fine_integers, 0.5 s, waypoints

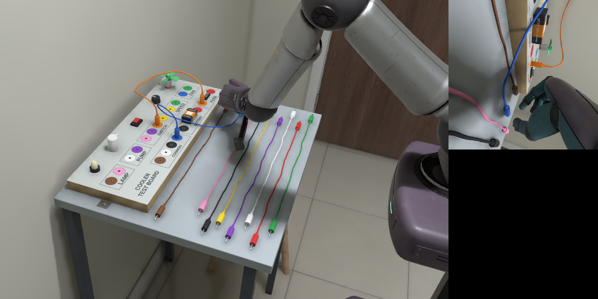R 547 -261 856, -14 -82 -56, 98 -18 0, 7, tips 15 31 124, 16 63 125, 7 43 75, -10 40 66, -22 39 59. Base. Camera 288 787 1534, 22 -76 -61, -94 -32 7
54670,-26115,85617,17951,15002,-9522,726,1528,3099,12428,1572,6307,12499,664,4343,7467,-974,4013,6576,-2153,3936,5942,0,0,0

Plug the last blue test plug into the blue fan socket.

54726,-26140,82894,17965,15001,-9379,736,1545,3052,12401,1527,6411,12554,662,4338,7470,-978,4015,6577,-2110,3940,5906,-18,7,0
